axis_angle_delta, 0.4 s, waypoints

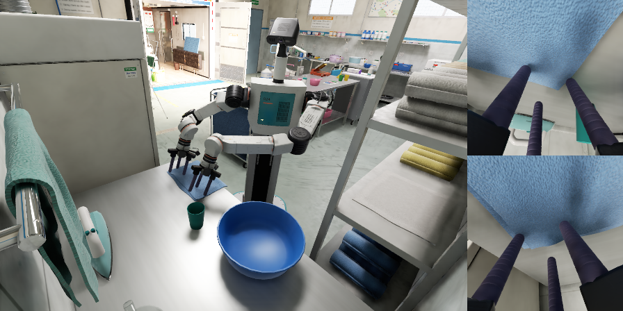R 388 -518 885, 22 -23 -95, 30 94 -16, 70. L 536 -372 887, 29 -31 -91, 31 93 -21, 70. Camera 1373 -169 1591, -86 -4 -51, -8 100 6

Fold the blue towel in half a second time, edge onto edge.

right position: 3.6 -3.9 1.1; rotation: -0.69 -0.73 0.00 2.7
left position: 3.6 -3.7 1.3; rotation: -0.72 -0.69 0.01 9.5
